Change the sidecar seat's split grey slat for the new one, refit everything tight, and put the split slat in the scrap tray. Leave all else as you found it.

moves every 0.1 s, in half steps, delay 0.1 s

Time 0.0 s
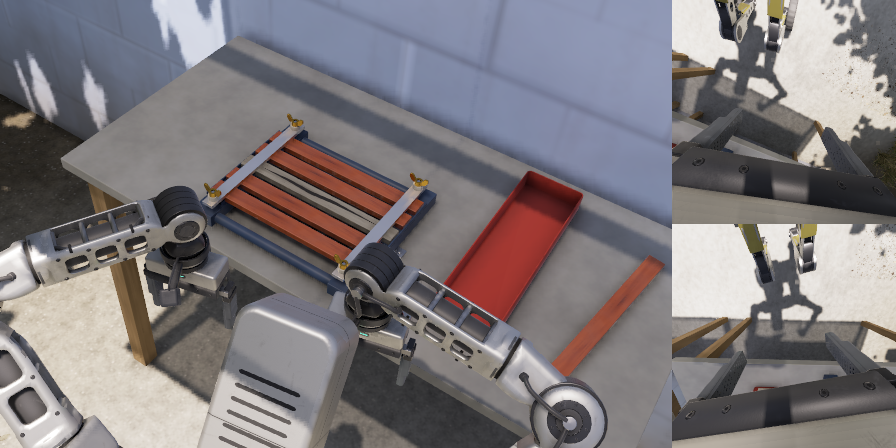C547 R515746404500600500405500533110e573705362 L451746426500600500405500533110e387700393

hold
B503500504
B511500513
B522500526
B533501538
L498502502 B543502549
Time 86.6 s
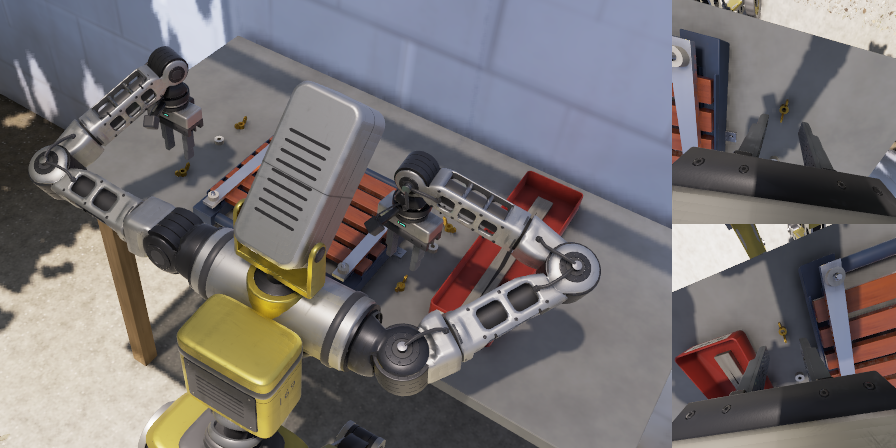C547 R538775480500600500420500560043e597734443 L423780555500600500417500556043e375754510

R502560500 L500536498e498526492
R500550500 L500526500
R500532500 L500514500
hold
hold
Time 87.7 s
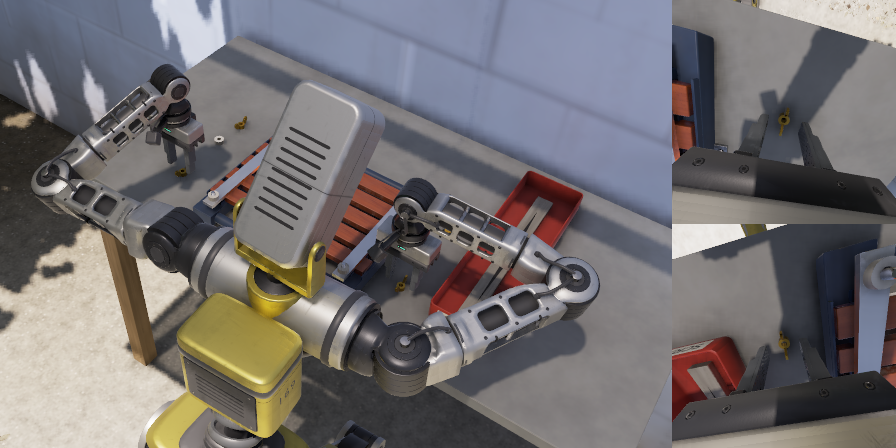C547 R539790480500600500417500556043e599743442 L423790555500600500417500556043e375762509

R500526500500504500500 L500526500
R498514500 L500514500500502500500
hold
hold
R500500500500500500460 L500500500500500500460
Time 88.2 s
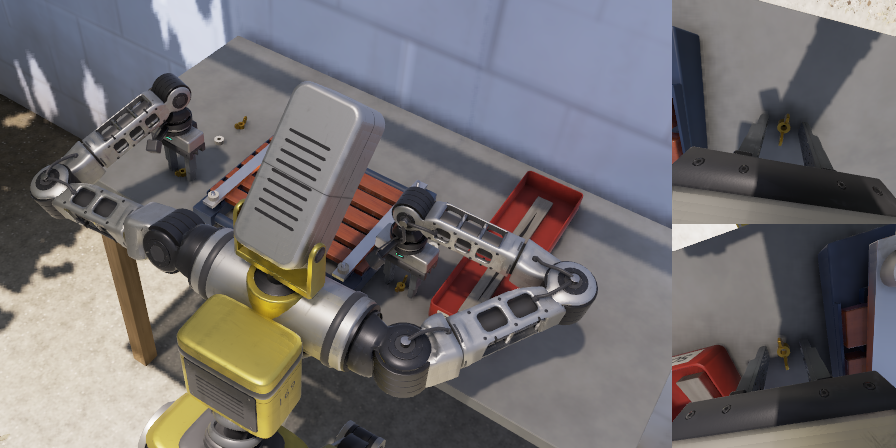C547 R538795480500600500419500558043e599747442 L422794555500600500419500558043e374764508

R500500500500500500460 L500500500500500500460
R500500500500500500477 L500500500500500500471
hold
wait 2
R500484500e500484498 L500482500
R500466500 L500460500
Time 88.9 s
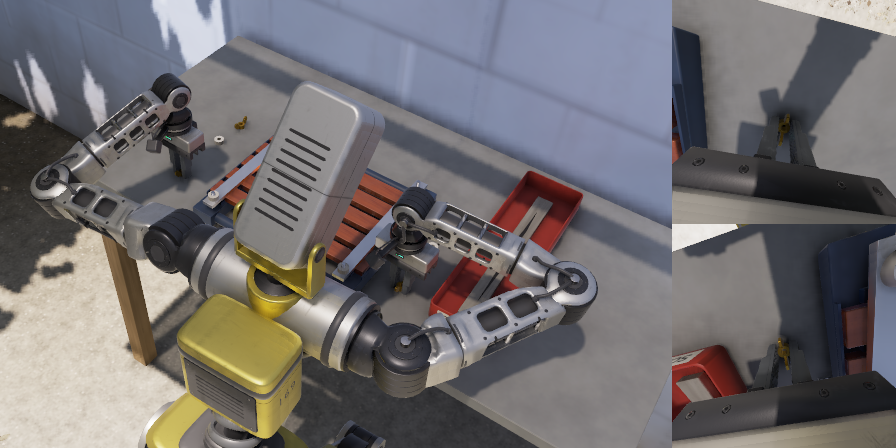C547 R538794480500600500419500558016e599747442 L422794555500600500419500558016e374764508

R502448500 L500436500
R500438500 L500426500
R498448500 L502442496
R498470500 L504468494
R498482500 L506480494
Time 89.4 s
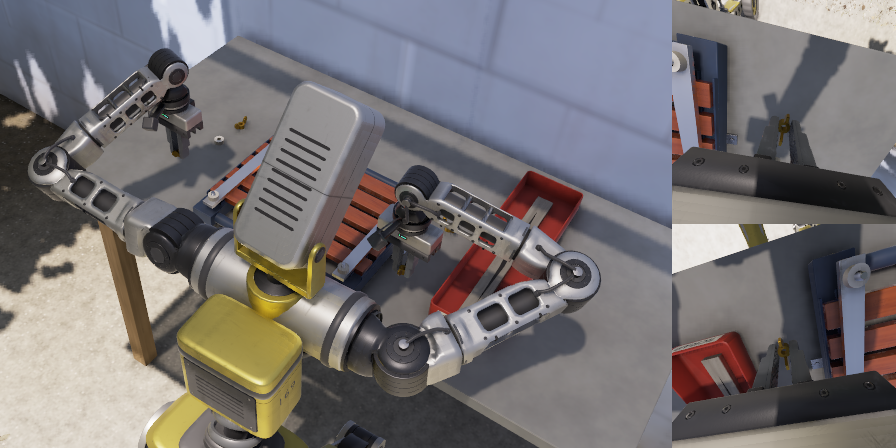C547 R538781480500600500419500558016e598739442 L423779554500600500419500558016e375755510

R498482500500502500500 L506480494
R496480500 L506480494
R496480500500502500500 L506482494
R498482500 L506480494
R496482500500502500500 L506480492
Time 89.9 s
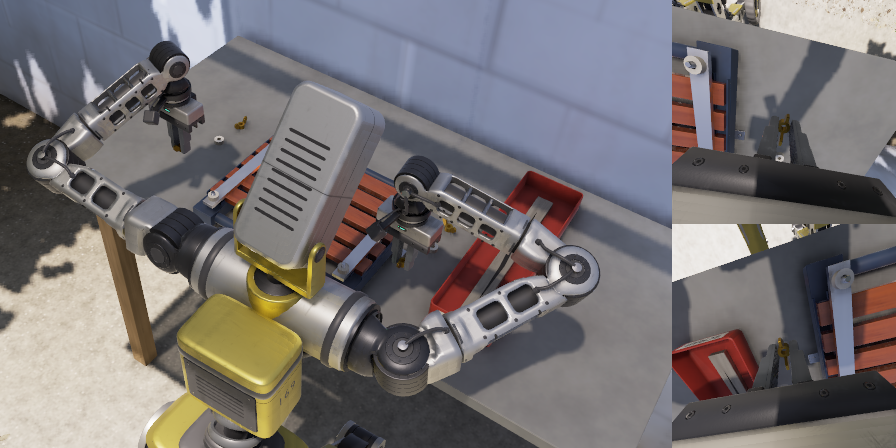C547 R538777480500600500419500559016e598737443 L424774553500600500419500558016e375751510

R472478500500516500500 L520484469
R440474500500534500500e466456538 L544488433e498482494
R418480499500544500500 L557494412
R408492499500548500500 L566496400
R418500499500546500500 L559500412
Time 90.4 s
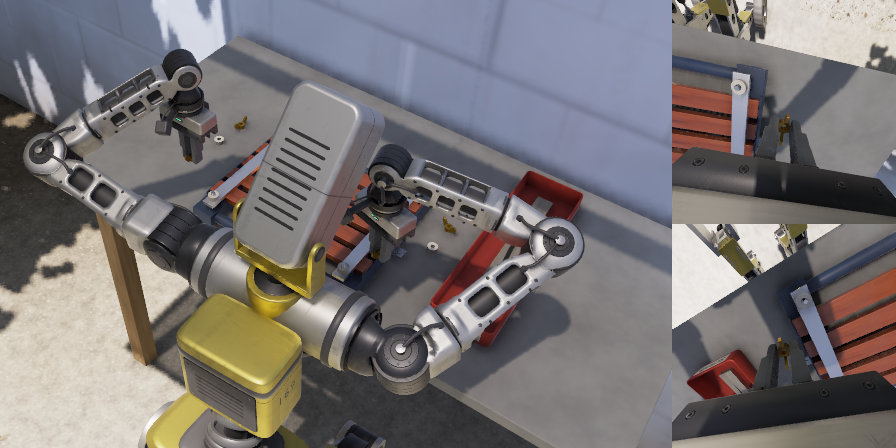C547 R524771480501600500437500578016e591728450 L434770538499600501419499558016e375746510

R434502498500538502500 L546502431
R454502499500524502500 L533504452
R472502500500512502500 L520504473
R488502501 L509502489
R496502500
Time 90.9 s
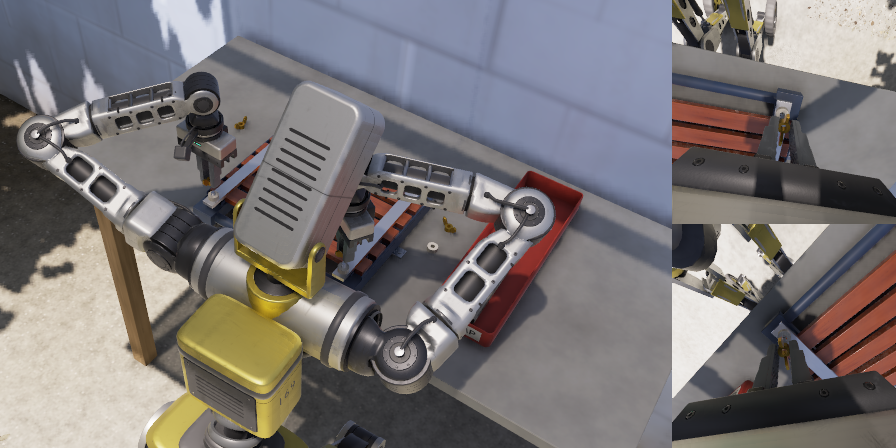C547 R510771480500600500458500591016e580722460 L443771524500600500419500558016e376733507

L500500500
R500500500
hold
hold
R500512500 L500512500
R498524500 L500524500
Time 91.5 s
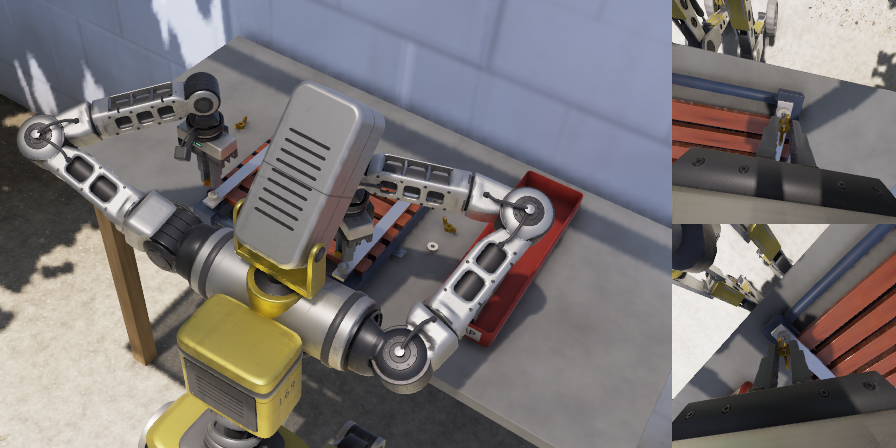C547 R510771480500600500458500591016e579722460 L443771524500600500419500558016e376733507

R498526500 L500526500
R500520500 L500520500
R500518500 L500518500
R500516500500506500500e500500500 L500516500500506500500
R500510500500534500500e498486494 L500510502500532500500
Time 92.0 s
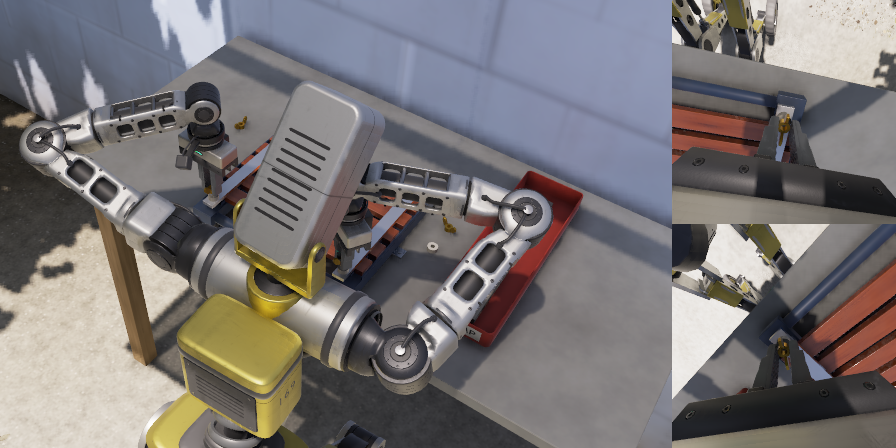C547 R510777480500600500458500591016e580724461 L443777524500600500419500558016e375738508

R500504500500564500500 L500504500500564500500
R500504500500586500500 L500504500500586500500
R500504500500598500500 L500504500500598500500
R500504500500604500500 L500504500500604500500
R500504500500604500500e489462481 L500504500500604500500
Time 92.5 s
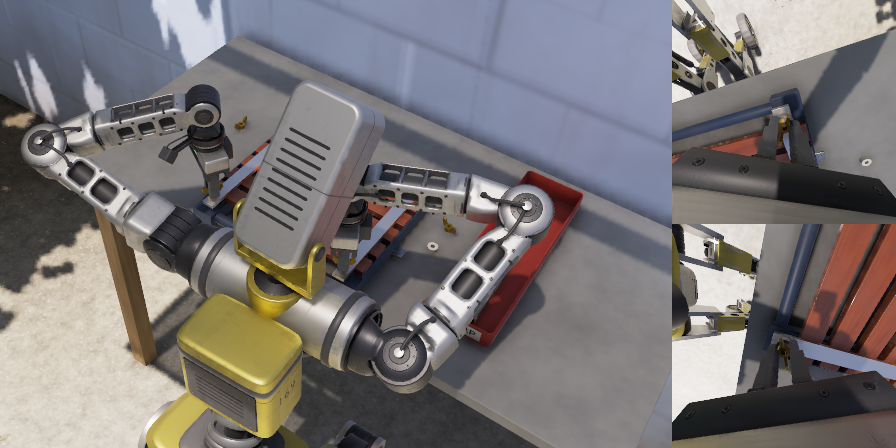C547 R510778480500600500517500599016e579719459 L443778525500600500465500594016e375740509

R500504498500604500500 L500504500500604500500
R500504498500602500500 L500504500500604500500
R500504498498594500500 L500504498500596502500
R498504498498580500500 L500504498500580502500
R498504498500550500500 L500504498498548500500
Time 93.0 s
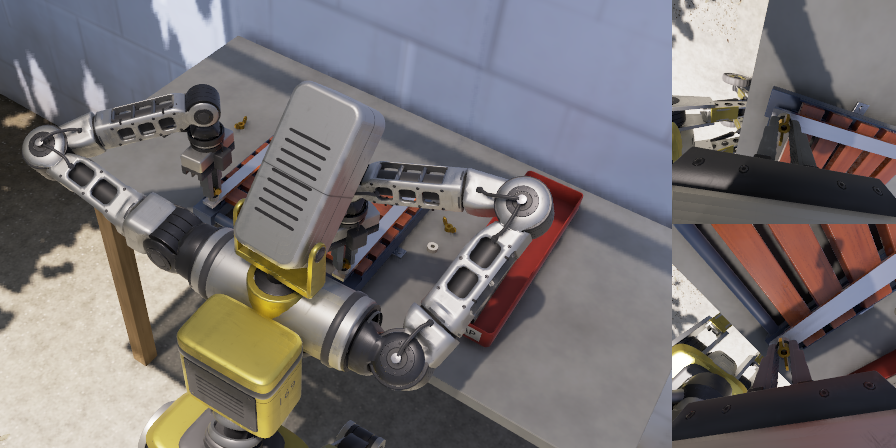C547 R510778480500600500589500546016e576710454 L443778525500600501555499584016e375741509

L500504498498518500500
hold
hold
R500500500500500500500 L500500500500500500500
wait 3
R500500500500500500540 L500500500500500500540
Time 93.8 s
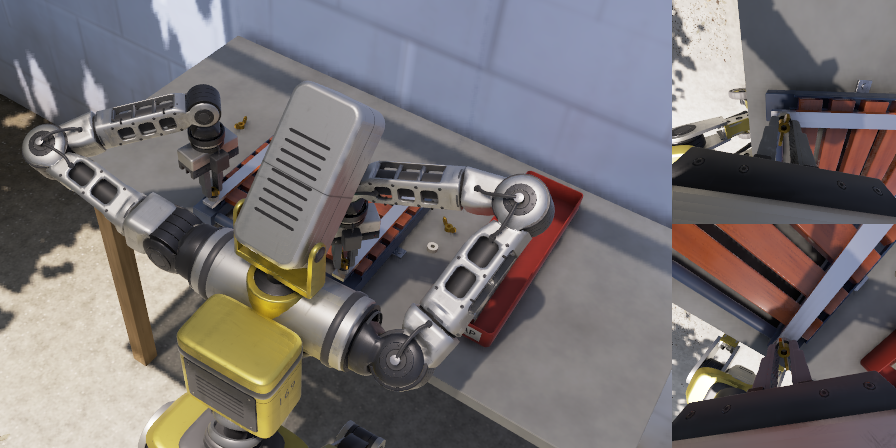C547 R510778480500600501597500525016e575708453 L444778525500600501571500571016e375741509

R500500500500500500540 L500500500500500500540
R500500500500500500527 L500500500500500500537
hold
R504498506 L500498508
R517490521498500500500 L504492528
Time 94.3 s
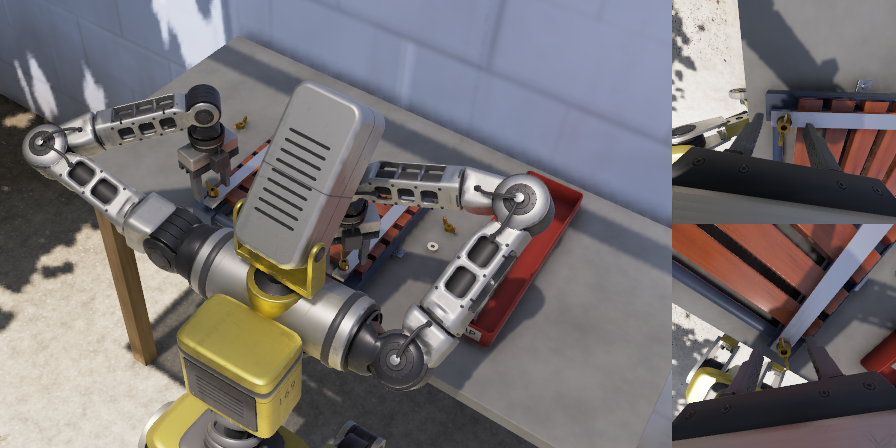C547 R510778480500600501597500525060e575708453 L444778525500600501571500571056e375741510

R528488538498498500500 L507488546498498500500
R533494548500488500500 L505492556498490500500
R536498538500482500500 L511498551500482500500
R545500507500480500500 L532500530502478500500
R547500477500478500500 L552500503502478500500
